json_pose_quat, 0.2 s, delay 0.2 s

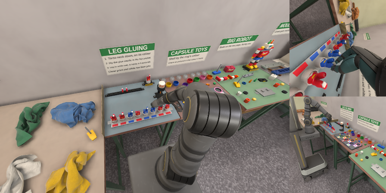R 401 -33 888, 47 -2 -88, 3 100 0, 1, tips 13 30 105, 13 51 107, 6 37 57. Base. Head -15 48. Camera 15 138 1443, 65 -17 -74, -26 -97 0
{"arm": {"position": [0.401, -0.033, 0.888], "rotation": [0.244, 0.015, 0.970, -0.006], "gripper": 0.001, "thumb": [0.013, 0.030, 0.105], "index": [0.013, 0.051, 0.107], "middle": [0.006, 0.037, 0.057]}, "base": [0.000, 0.000, 0.000], "head": [-0.264, 0.839]}

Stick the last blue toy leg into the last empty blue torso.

{"arm": {"gripper": 0.008, "thumb": [0.013, 0.023, 0.105], "index": [0.013, 0.057, 0.106], "middle": [0.006, 0.037, 0.058]}}
